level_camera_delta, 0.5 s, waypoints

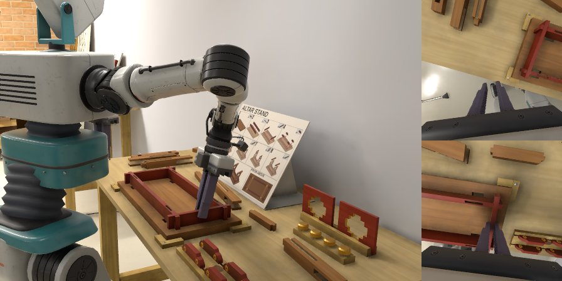R -21 440 1058, -23 97 -12, 46 0 -89, 11. L -376 388 1445, 0 100 0, 79 0 -62, 25. Base. Camera 494, 0 22 97, 100 -1 0

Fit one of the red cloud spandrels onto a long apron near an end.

R499501500500500501514 L500500500 B500500500
